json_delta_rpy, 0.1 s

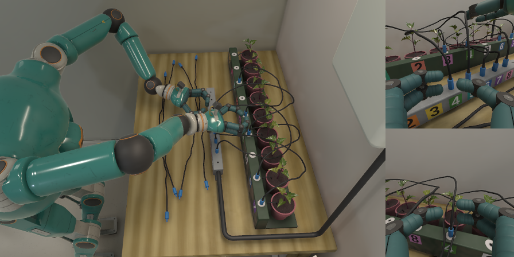R 728 45 178, 97 19 -14, 20 -98 7, 19, tips 0 -18 130, 12 17 131, -12 17 131. L 616 187 79, 88 -45 -12, -46 -88 -13, 18, tips 0 18 129, 12 -17 131, -12 -17 130. Base. Camera 504 -645 1009, 4 62 -78, 100 -7 -1

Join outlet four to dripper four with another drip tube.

{"right": {"position": {"x": -5.4, "y": -0.8, "z": 10.8}, "rotation": {"roll": 0.5, "pitch": 1.6, "yaw": 5.6}}, "left": {"position": {"x": -3.3, "y": 3.1, "z": 2.3}, "rotation": {"roll": 0.8, "pitch": 1.4, "yaw": -2.2}, "grip": 0.14}}
